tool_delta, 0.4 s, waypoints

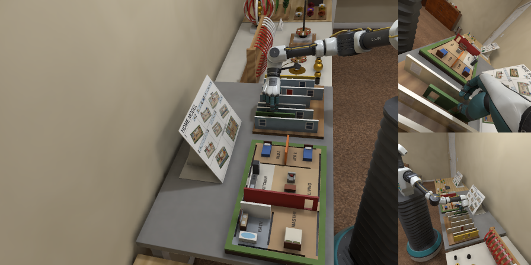R 237 963 1335, -3 99 -12, -26 -12 -96, 13, tips 15 33 124, 24 61 126, 6 61 126, -10 40 66, -22 39 59. Base. Camera 1078, -7 62 78, 99 12 0

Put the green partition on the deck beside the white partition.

R502497531499500500501t500500500r500500499l500500500 B500500500
